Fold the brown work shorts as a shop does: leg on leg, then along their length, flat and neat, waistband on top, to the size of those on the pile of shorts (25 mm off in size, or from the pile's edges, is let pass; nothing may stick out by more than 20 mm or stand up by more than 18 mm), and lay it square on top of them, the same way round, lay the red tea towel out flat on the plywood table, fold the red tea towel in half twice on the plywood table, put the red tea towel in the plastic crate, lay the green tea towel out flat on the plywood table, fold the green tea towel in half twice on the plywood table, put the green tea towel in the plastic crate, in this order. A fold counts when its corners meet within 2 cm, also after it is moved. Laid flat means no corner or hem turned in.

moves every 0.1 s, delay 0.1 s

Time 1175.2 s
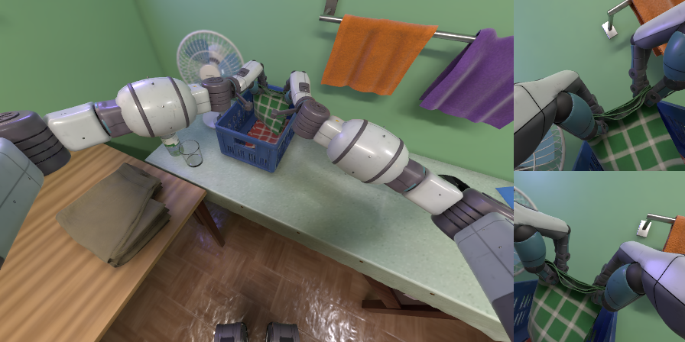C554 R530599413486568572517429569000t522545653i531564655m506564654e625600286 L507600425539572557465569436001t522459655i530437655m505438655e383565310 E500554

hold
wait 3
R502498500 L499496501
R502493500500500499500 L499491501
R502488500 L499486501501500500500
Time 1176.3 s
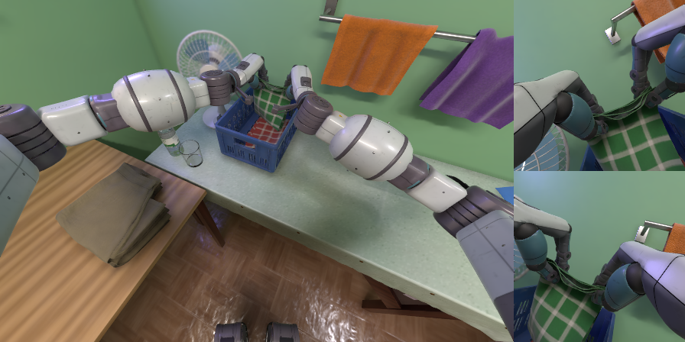C554 R531594414486567573516429568000t522545653i531564655m506564654e626598287 L508593425540571558465570438001t522459655i530437655m505438655e383562311 E500554

R504489504e503492504 L502487506501499499500
R506491507501500499500e503493503 L503489508502500499500
R507493510501500499500e501495503 L505492511
R509493512e501494503 L506491513502500500500
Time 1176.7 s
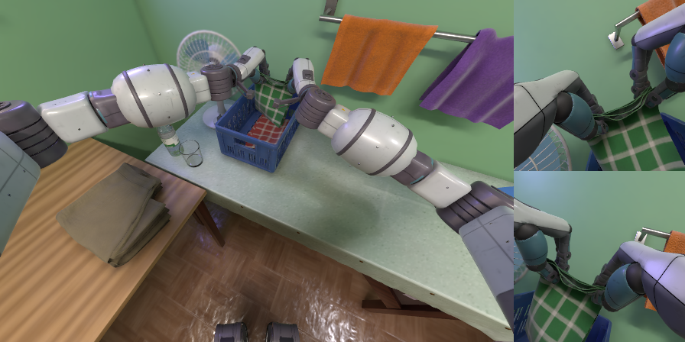C554 R532589415488566574515427567000t522545653i531564655m506564654e626595289 L509589427540570559466571439001t522459655i530437655m505438655e384561312 E500554

R509495512501501499500e501495503 L506494513502499499500
R508497511 L504496511
R505498508501500499500 L503497509
R504499505
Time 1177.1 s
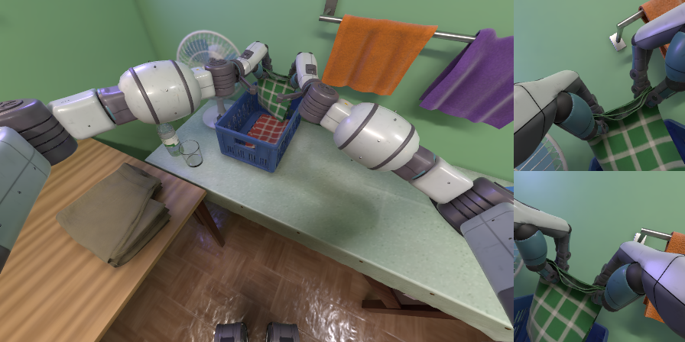C554 R535587420488565575515426566000t522545653i531564655m506564654e626594290 L511587431541569560466573440001t522459655i530437655m505438655e388561314 E500554

R503500502
hold
hold
hold
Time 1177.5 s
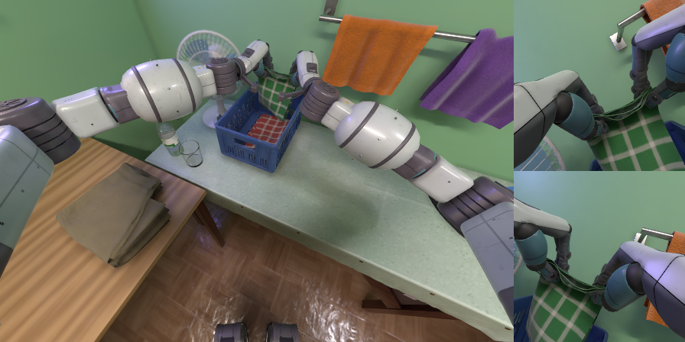C554 R535586421488564576514426565000t522545653i531564655m506564654e626593290 L512586433541568560466573440001t522459655i530437655m505438655e389561315 E500554

hold
hold
hold
hold
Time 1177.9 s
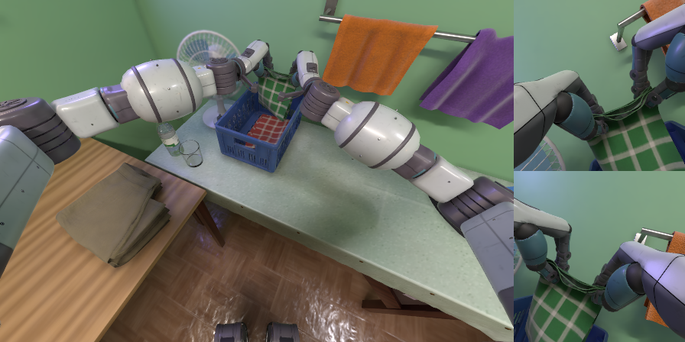C554 R535586421488564576514425565000t522545653i531564655m506564654e626593290 L512586433541568560466573440001t522459655i530437655m505438655e389561315 E500554

hold
hold
hold
hold
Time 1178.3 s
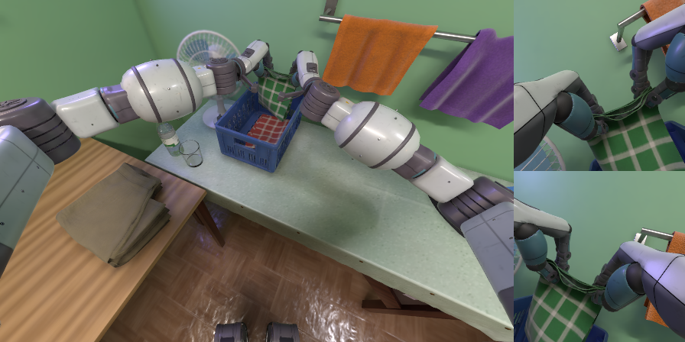C554 R535586421488564576514425565000t522545653i531564655m506564654e626593290 L512586433541568560466573440001t522459655i530437655m505438655e389561315 E500554

hold
hold
hold
hold
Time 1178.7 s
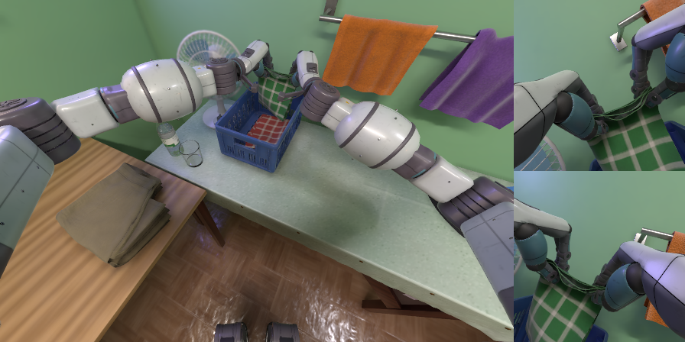C554 R535586421488564576514425565000t522545653i531564655m506564654e626593290 L512586433541568560466573440001t522459655i530437655m505438655e389561315 E500554

hold
R502500502500501499500 L499501502
R502500504500501498500 L500503504500499499500
R503499506 L500506505
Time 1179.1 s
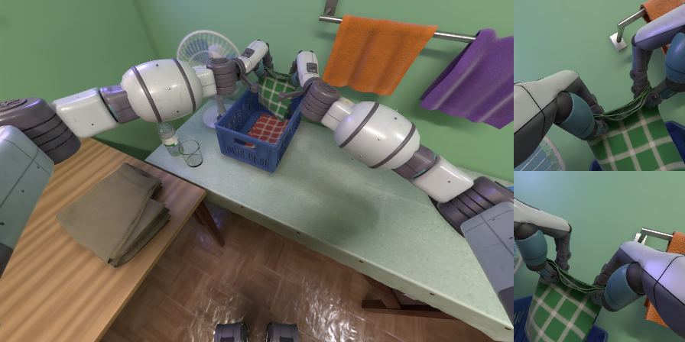C554 R535586421488564576514425565000t522545653i531564655m506564654e626593290 L512586433541568560466573440001t522459655i530437655m505438655e389561315 E500554

R503499507499500498500 L501508506501499498500e505512500
R503498507500500497500 L501508505501498498500
R503499506 L501508505501498498500
R502499505500501498500 L501504504
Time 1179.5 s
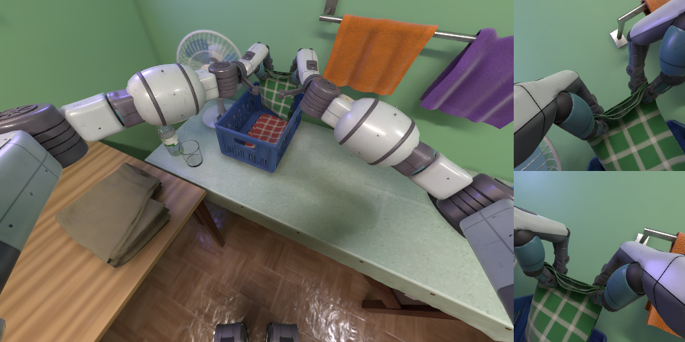C554 R536586424490564576512425565000t522545653i531564655m506564654e626592292 L513589434542567561469574440001t522459655i530437655m505438655e391565315 E500554

R502499504 L500504503500499499500
L499502502
R501500501500500499500
R501500500
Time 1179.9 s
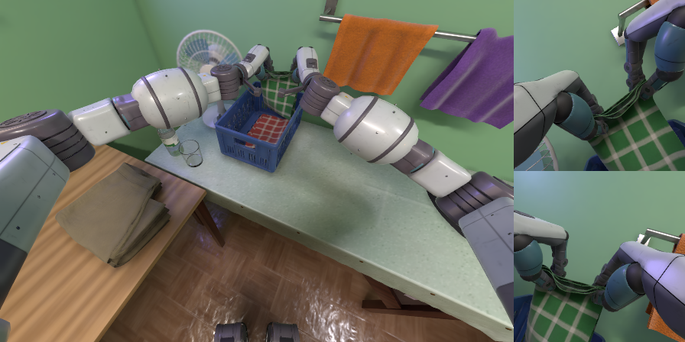C554 R537585425491564576511425565000t522545653i531564655m506564654e625592293 L513590436542566562471574440001t522459655i530437655m505438655e393568314 E500554

hold
hold
Rt504538483
hold
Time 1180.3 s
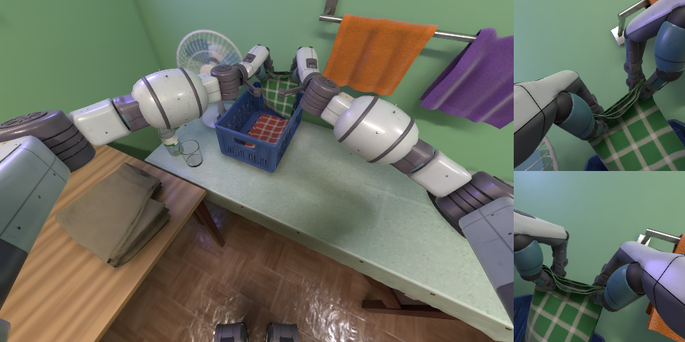C554 R537585425491564576510425565000t522545653i531564655m506564654e625592293 L513590436542566562471575440001t522459655i530437655m505438655e393568314 E500554

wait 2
R501503500499500500500 L499504500
R501506500 L499508499
R501510499499500501500e501501498 L499512498499499500500
R500512499499500501500 L498514498499498501500
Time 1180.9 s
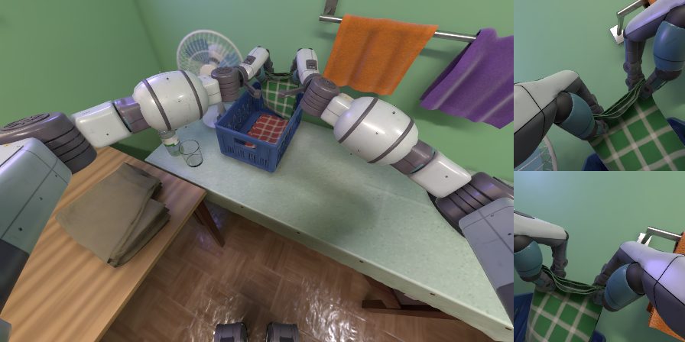C554 R537587425491565575511425566000t522545653i531564655m506564654e625592292 L513592435542566562471574440001t522459655i530437655m505438655e393569314 E500554

R499514497498499501500 L497515497498498501500
R498515496 L497515495498498501500
R497513494 L495512494
R496510492499500501500 L494511492499499501500
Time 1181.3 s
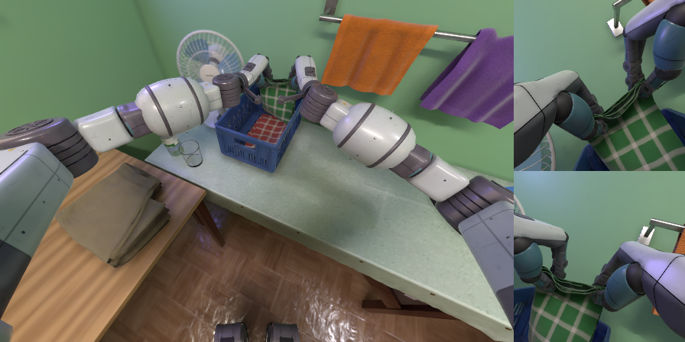C554 R536592424489566574511427567000t522545653i531564655m506564654e625594291 L512598434540568561471573438001t522459655i530437655m505438655e392572313 E500554

R494508489498500501500 L493508491499500501500
R493506487498501500500 L493506489499501501500
R493506487498501500500e499502498 L493506489498501501500e489495495
R493506487498502501500e499502498 L493507489498501501500e489493496
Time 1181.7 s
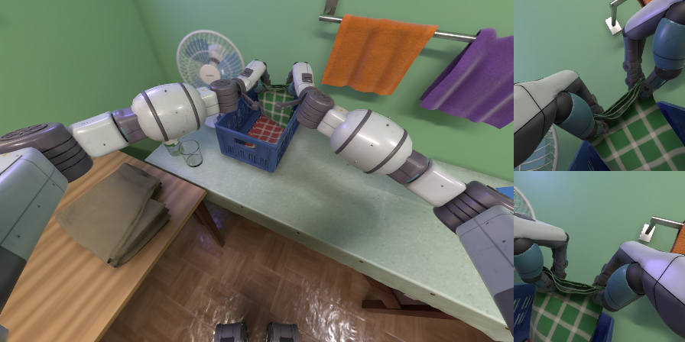C554 R533596420489567573512428568000t522545653i531564655m506564654e625596289 L510601429539570560470572437001t522459655i530437655m505438655e389573311 E500554

R494507488498501501500 L493506490498501501500
R494508488497501501500 L493508490497501501500
R494507489497501501500 L493508491497501501500
R493507489497501501500 L493509491497501501500
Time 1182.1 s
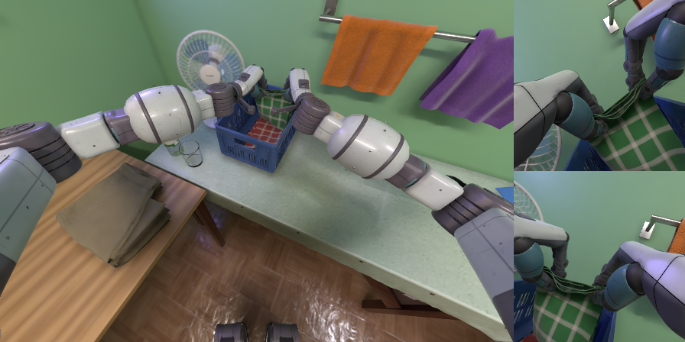C554 R530599415489570571514430570000t522545653i531564655m506564654e625598288 L507604425539572557468569435001t522459655i530437655m505438655e385571309 E500554

R493509490497502501500 L493509491496501501500
R494508490496502501500 L493508492496502501500
R494508490495502501500 L493508492495502502500
R494508490495502501500 L494508492495502502500
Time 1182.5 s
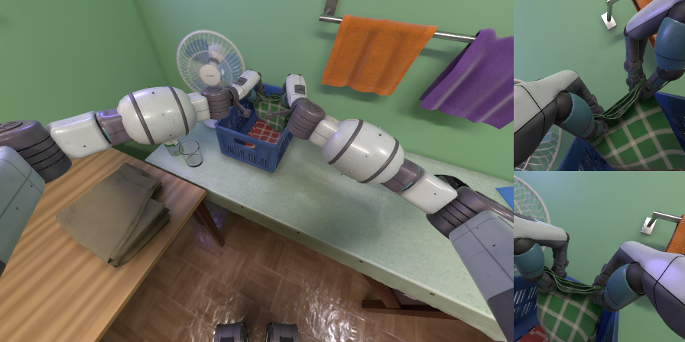C554 R528602410489573568517434573000t522545653i531564655m506564654e623600288 L505608421539575553466566433001t522459655i530437655m505438655e382569308 E500554

R494508491496503501500e496502502 L495508493495502502500
R495508492496502501500 L495508494496502501500
R496506494497502501500 L496506496497502501500
R497505495 L497505497498501501500
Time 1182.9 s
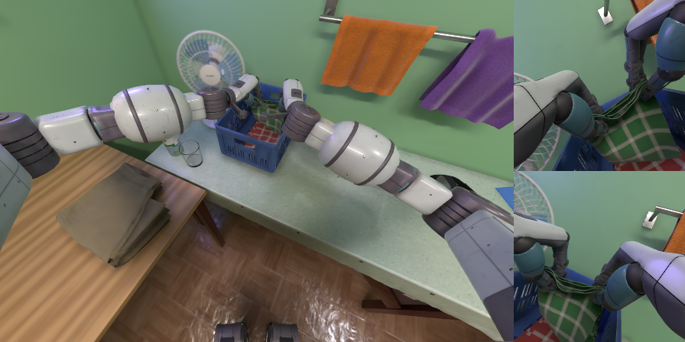C554 R525606407490576564520439576000t522545653i531564655m506564654e621601288 L503611418539579548463561430001t522459655i530437655m505438655e380564308 E500554

R499502497499501500500 L498502499
hold
L499500500
R500500500
hold
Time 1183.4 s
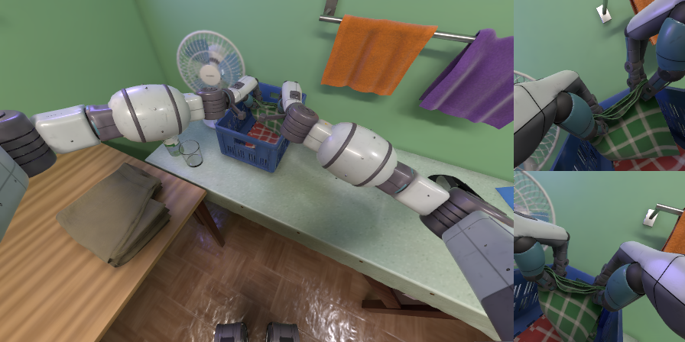C554 R525607406490577563521440577000t522545653i531564655m506564654e620602288 L502612418539580546462560429001t522459655i530437655m505438655e379563308 E500554

hold
hold
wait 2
R502496502501499499500 L501497503
R504493506502498499500 L503493505502499499500
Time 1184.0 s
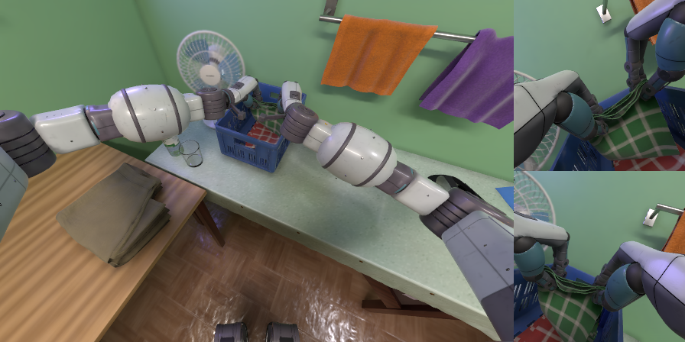C554 R525607406490577563521440577000t522545653i531564655m506564654e620602288 L502612418539580546462560429001t522459655i530437655m505438655e379563307 E500554

R507489510504498499500 L506489508504498499500
R509487512505497498500 L507488510505497499500
R509485513506497498500 L508486512506497499500e509509503
R510485514506497498500 L508487511506497498500e509509503
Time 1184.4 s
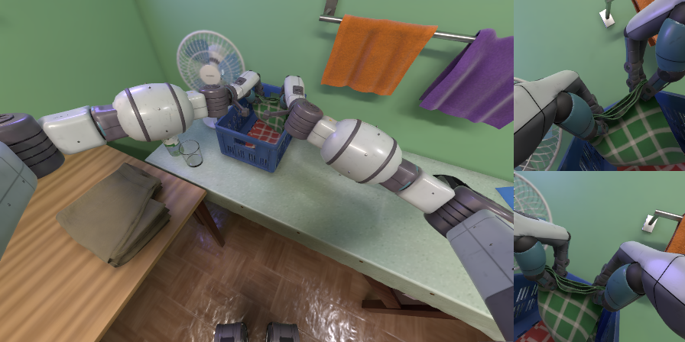C554 R527602410490574567517435574000t522545653i531564655m506564654e622600288 L504607421539577551465564431001t522459655i530437655m505438655e381565308 E500554

R510485514505497499500 L508486511505498498500e509508504
R510484514504497499500 L507486511504498499500
R509484514503497499500e507489503 L508486512503497499500
R510485514503498499500e506488503 L508486512504497499500
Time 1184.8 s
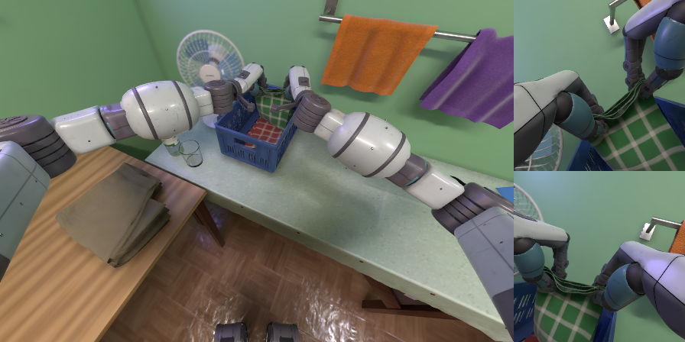C554 R531596416488570571513430571000t522545653i531564655m506564654e624597289 L508601426538573557468568434001t522459655i530437655m505438655e385567310 E500554

R510486515504498499500e505490502 L508487512504498499500
R510488515504498499500e504493502 L508489513503498499500
R510490516503499499500e502494503 L509491515503499499500
R510491517502500499500 L509493516
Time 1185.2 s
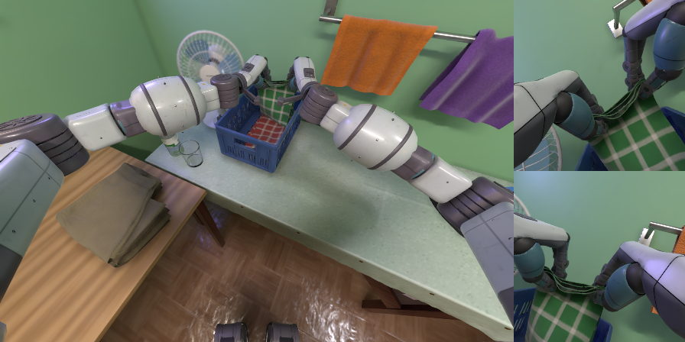C554 R534591422487567573510427568000t522545653i531564655m506564654e626593290 L511596432538569561471572436001t522459655i530437655m505438655e390569313 E500554

R510492517502501499500 L508493516502501499500
R508494515 L507494515
R507496512501501499500 L506496512
R505496509 L505496509501500500500
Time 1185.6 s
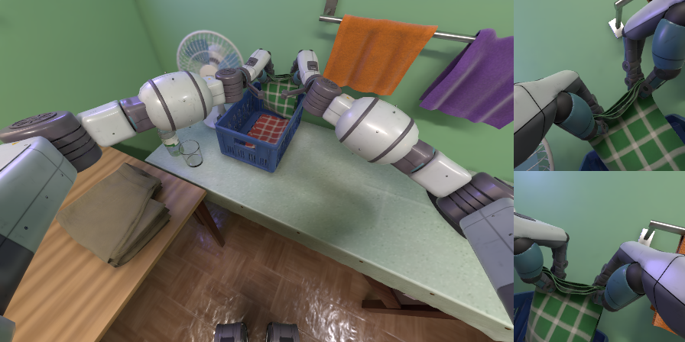C554 R538588428488565575510426566000t522545653i531564655m506564654e625592292 L515594438539568562471573438001t522459655i530437655m505438655e395569315 E500554

R503498505501500500500 L502499505501500500500
hold
hold
hold
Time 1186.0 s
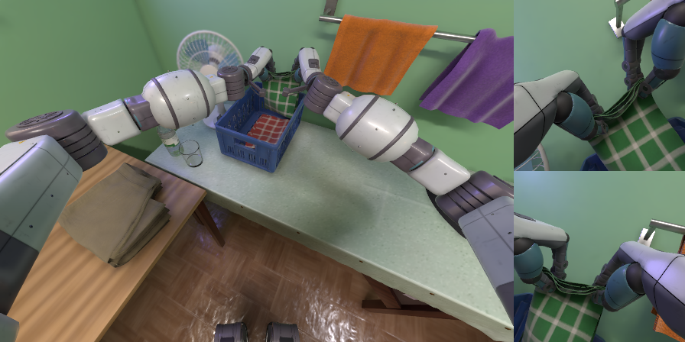C554 R539588430489565575510425566000t522545653i531564655m506564654e625591293 L515593440539567563471574439001t522459655i530437655m505438655e397570317 E500554

hold
hold
hold
hold
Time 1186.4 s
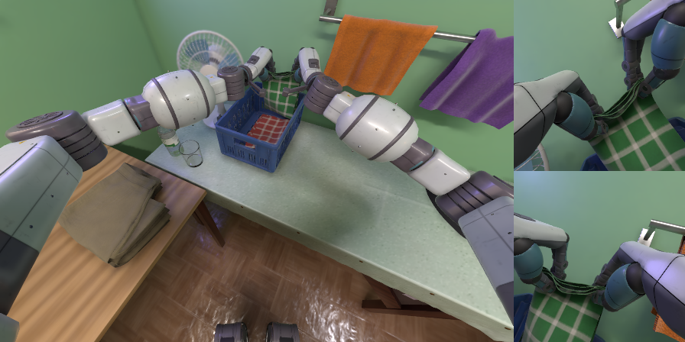C554 R539588430489565575510425566000t522545653i531564655m506564654e625592293 L515593440539567563472574439001t522459655i530437655m505438655e397570317 E500554

hold
hold
hold
hold
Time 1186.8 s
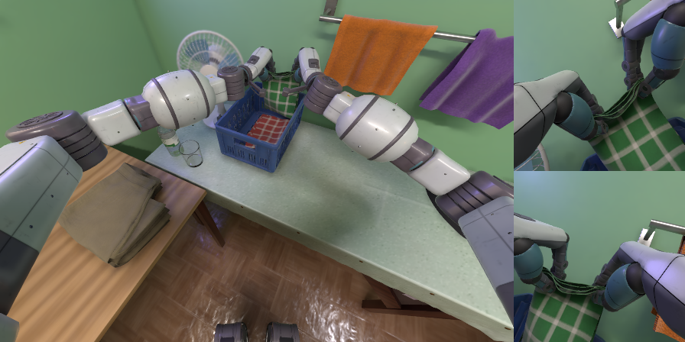C554 R539588430489565575510425566000t522545653i531564655m506564654e625592293 L515593440539567563472574439001t522459655i530437655m505438655e397570317 E500554

R500504499 L499503500
R500507499 L499506500500499500500
R500512498499499501500e503502497 L499511499500498501500
R500514498499498501500 L500513498499498501500
